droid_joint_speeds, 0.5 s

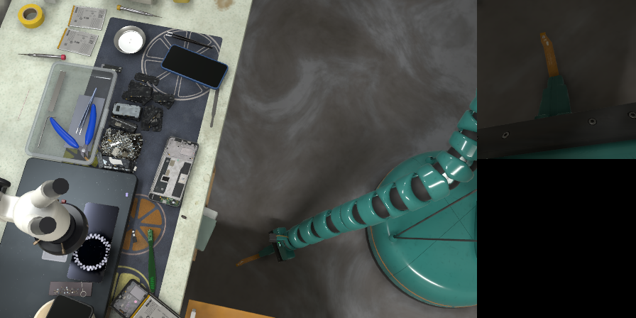R joints -74 19 17 -8 -11 4 -147, 623 213 16, 60 34 -72, 49 -87 0, 0. Torso joints 105. Camera 670 532 1913, 6 -33 -94, -98 -20 1

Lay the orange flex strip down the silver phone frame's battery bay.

[0.00, 0.01, 0.01, -0.02, -0.03, 0.02, -0.01, 0.87, 0.000]
